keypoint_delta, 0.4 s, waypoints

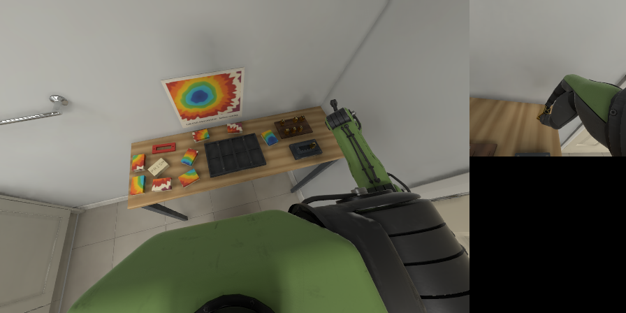R 491 594 435, 12 93 34, 99 -10 -8, 7, tips 15 31 124, 15 61 125, 7 44 63, -10 42 56. Base. Head -11 63. Camera 735, 0 89 46, 100 0 0

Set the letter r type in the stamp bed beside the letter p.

R483513513498504486481512471t501511497i502490497m500500500r500500500 B500500500
